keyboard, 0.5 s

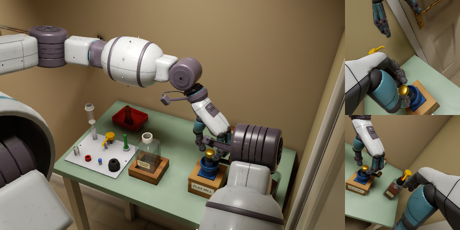R 202 663 570, 0 100 0, 57 0 82, 119, tips 21 -14 152, 30 130 154, 6 130 155. L 117 750 773, -1 100 0, -80 -1 60, 32, tips 23 -32 153, 34 -84 154, 9 -85 155. Camera 918, 0 62 78, 100 0 0

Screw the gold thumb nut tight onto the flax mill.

L> d1 s2 q40 j1 z2 thumb -1 1 0
